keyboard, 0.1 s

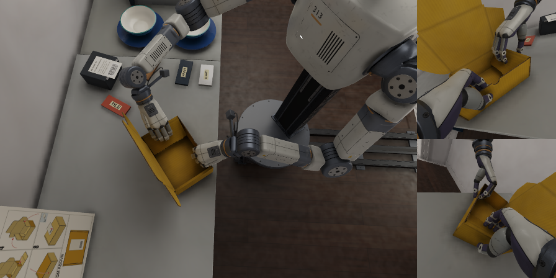R -152 883 345, 8 99 -13, 51 -15 -85, 44, tips 15 18 125, 21 76 126, 4 78 125, -12 76 122, -28 78 109. L -18 896 264, -26 94 24, 92 17 36, 0, tips 19 -43 123, 21 -55 125, 4 -52 124, -13 -48 121, -27 -49 109. Base. Camera 1728, 1 95 33, 100 -1 0

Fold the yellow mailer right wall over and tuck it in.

R> a1 f6 w1 i1 j1 x6 thumb 0 1 0 index 0 4 0 ring 0 -1 0 little 0 -2 0 L> thumb 1 -1 1
